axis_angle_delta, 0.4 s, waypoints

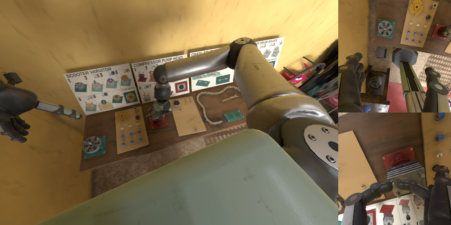R 495 -135 132, 13 2 -99, 34 94 6, 7, tips 0 -13 127, 23 90 140, 0 12 131, -23 82 144. L 415 250 421, 0 0 -100, 0 -100 0, 126, tips 0 76 145, 23 -74 147, 0 -74 147, -23 -74 147. Base. Head -23 57. Camera 119 -26 739, 50 -21 -84, -39 -92 0

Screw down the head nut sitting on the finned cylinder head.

right position: -0.1 0.1 -0.2; rotation: -0.11 -0.01 0.99 16.2; gripper: 1.8; thumb: 0.0 -0.8 0.1; index: 0.0 0.2 -0.2; middle: 0.0 0.4 0.0; ring: 0.0 0.7 -0.4
left position: 0.1 0.0 0.0
base: 0.0 0.0 0.0
